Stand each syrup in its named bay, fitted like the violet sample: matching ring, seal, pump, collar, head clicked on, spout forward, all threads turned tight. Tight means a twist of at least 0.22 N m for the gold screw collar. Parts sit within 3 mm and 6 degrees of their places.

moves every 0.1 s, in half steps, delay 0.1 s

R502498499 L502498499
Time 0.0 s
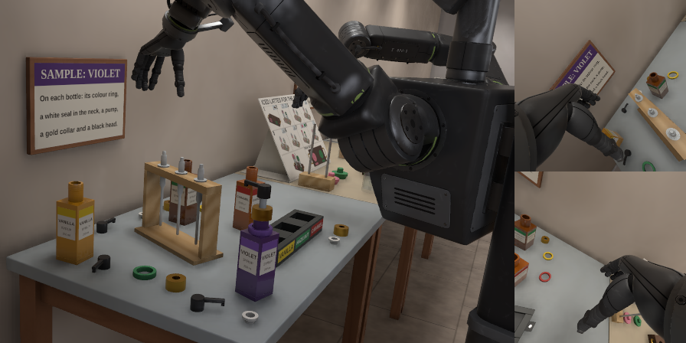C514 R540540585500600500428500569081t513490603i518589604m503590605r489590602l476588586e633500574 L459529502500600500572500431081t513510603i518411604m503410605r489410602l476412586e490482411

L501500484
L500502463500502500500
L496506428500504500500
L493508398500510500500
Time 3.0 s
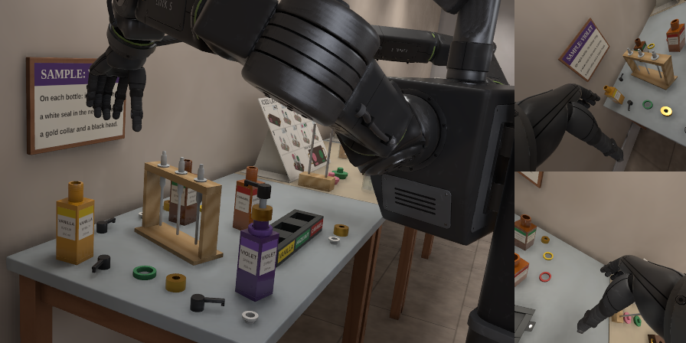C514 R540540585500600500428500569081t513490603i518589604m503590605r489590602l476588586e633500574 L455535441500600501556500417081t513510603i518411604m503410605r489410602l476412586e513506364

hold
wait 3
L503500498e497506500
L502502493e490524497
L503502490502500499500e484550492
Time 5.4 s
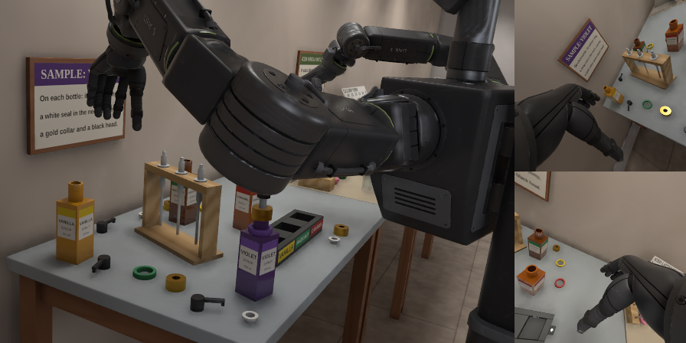C514 R535541577492598484428505570081t513490603i518589604m503590605r489590602l476588586e632500575 L455535441500600500555500417081t513510603i518411604m503410605r489410602l476412586e505522365

R440478383409516535500e482502503
R434460375393524537500e481506504
R431438374378532537500e479508506
R428414384362540533500e478510507
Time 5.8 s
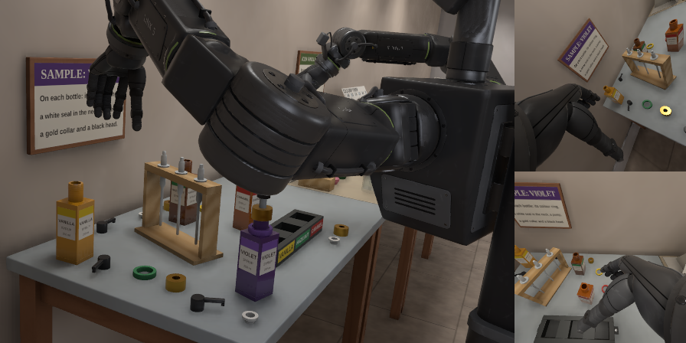C514 R524537556471575440432528568081t513490603i518589604m503590605r489590602l476588586e629500575 L455535441500600500555500417081t513510603i518411604m503410605r489410602l476412586e505522365

R425394403346548528500e473510508
R424378435333556520500e470512507
R425378476321564511500e472516509
R427390522312572503500e469518508
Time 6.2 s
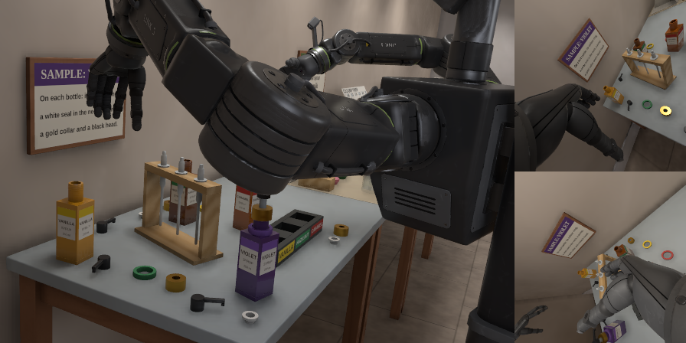C514 R510517540444502417441570541081t513490603i518589604m503590605r489590602l476588586e625501576 L455535441500600500555500417081t513510603i518411604m503410605r489410602l476412586e505522365

R432414566305576493500
R441444599303578487500
R457472620304576482500e474514505
R472496626307574479500e477510502
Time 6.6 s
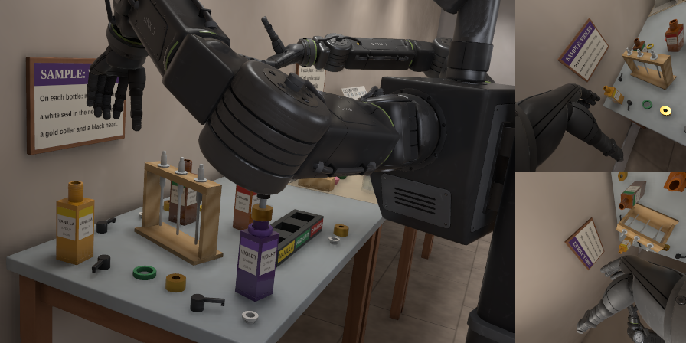C514 R498501552418444485449582474081t513490603i518589604m503590605r489590602l476588586e619503577 L455535441500600500555500417081t513510603i518411604m503410605r489410602l476412586e505522365

R489520618312570476500e478508501
R503542598316568475500e480504500
R516562571322564473500e483502500
R527576542332562469500e484500499
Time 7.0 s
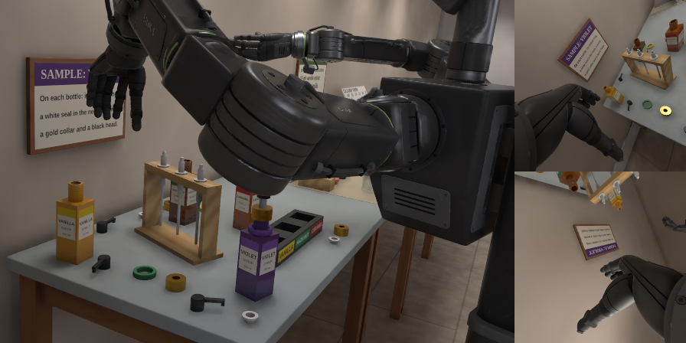C514 R495505574423485562437534430081t513490603i518589604m503590605r489590602l476588586e616504577 L455535441500600500555500417081t513510603i518411604m503410605r489410602l476412586e505522365

R537584520344560465500e486496498
R548586507360556460500e492490496
R558580504379554458500e501484494
R564572505395550456500e507480492
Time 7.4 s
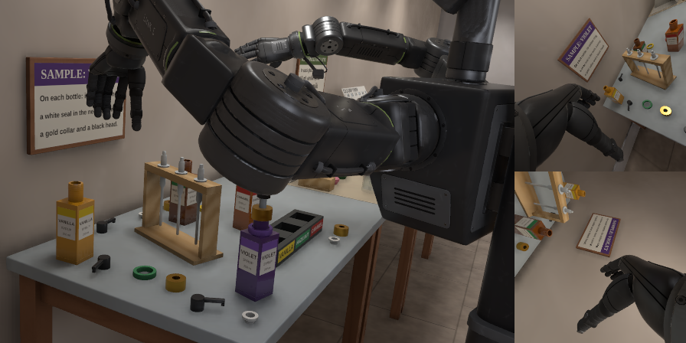C514 R502522578452560564416491446081t513490603i518589604m503590605r489590602l476588586e614504577 L455535441500600500555500417081t513510603i518411604m503410605r489410602l476412586e505522365

R566558505409546458500e511478492
R564542502420540463500e511478492
R559530496429536468500e512480493
R551518492441530474500e511484494
